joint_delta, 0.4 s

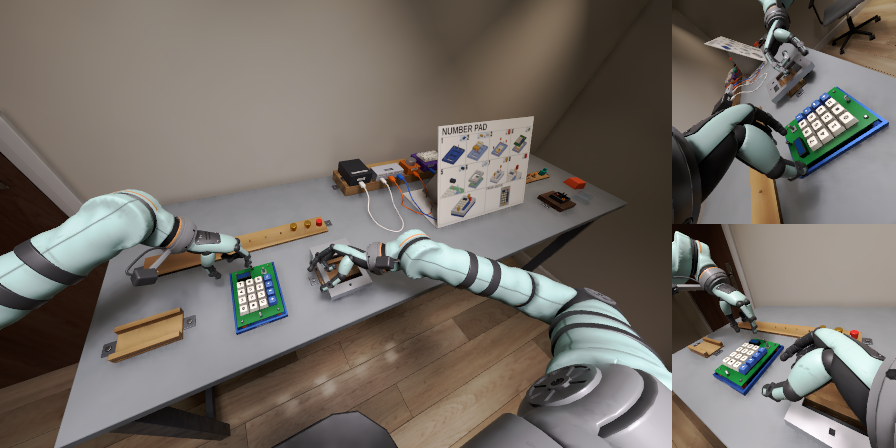R joints 18 66 -19 133 81 -41 70, 410 -135 77, -13 80 -58, 99 16 -1, 26, tips 13 13 105, 13 66 106, 5 37 62. L joints 71 44 -51 97 113 -77 -3, 497 27 69, -4 -4 -100, -9 99 -4, 31, tips 13 -9 105, 13 -69 105, 6 -37 62. Torso joints 189. Base. Camera 176 -37 490, 62 -34 -71, -40 -91 8

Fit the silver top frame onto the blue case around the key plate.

R383585607408720570252511t500492500i500507500m500500500 L452488500557354647742502t500501500i500499500m500500500 T499 B500500500
